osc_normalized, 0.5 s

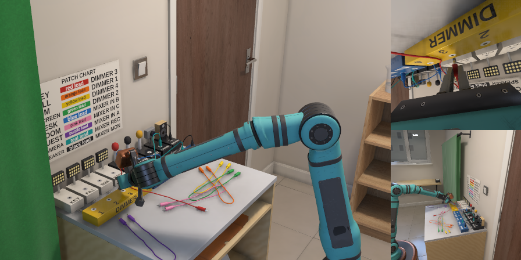R 647 550 78, 84 4 -55, -5 100 0, 12. Camera -710 1126 949, 76 -50 -41, -54 -84 2

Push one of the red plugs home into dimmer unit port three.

[-0.001, -0.007, -0.028, 0.001, -0.040, -0.014, 1.00]
